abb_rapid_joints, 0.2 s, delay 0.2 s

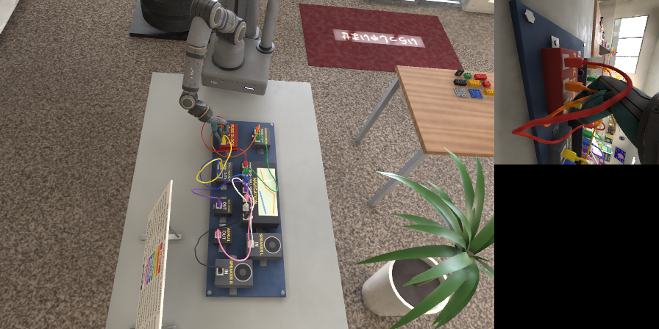R joints 22 39 5 117 -112 -55 -24, 444 37 62, 58 28 -76, -43 90 1, 0, tips 10 33 103, 13 52 107, 6 38 53. Torso joints 580. Base. Camera 1234 108 1184, -52 3 -85, -11 99 11
MoveAbsJ [22.4,39.1,4.7,116.9,-112.3,-55.4,-24.1], vmax, fine, tool0;
g_MoveTo 0.0;
Set_thumb [9.8,32.7,102.6];
Set_index [12.6,52.3,106.6];
Set_middle [5.6,38.3,52.7];
Set_torso [579.6];
Set_base [0.0,0.0,0.0];

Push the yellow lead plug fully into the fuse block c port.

MoveAbsJ [22.3,40.6,4.3,115.4,-112.7,-55.2,-24.1], vmax, fine, tool0;
Set_thumb [17.0,60.1,87.8];
Set_index [20.8,15.0,85.2];
Set_middle [5.5,37.7,53.0];
